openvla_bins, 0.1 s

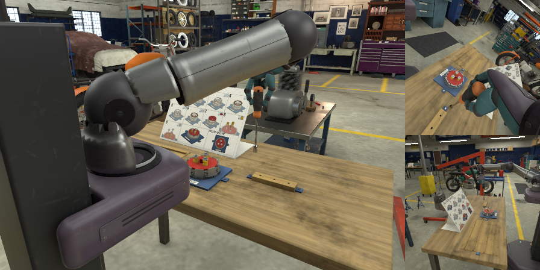R 185 -111 934, -9 96 27, -91 -19 36, 24, tips 15 26 124, 24 66 126, 6 65 125, -10 43 56, -22 41 51. Base. Camera 489, 0 -94 -34

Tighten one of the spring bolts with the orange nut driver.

115 127 131 129 107 121 25 128 128 128 128 128 128 128 128 128 128 128 128 128 128 128 128 128 128
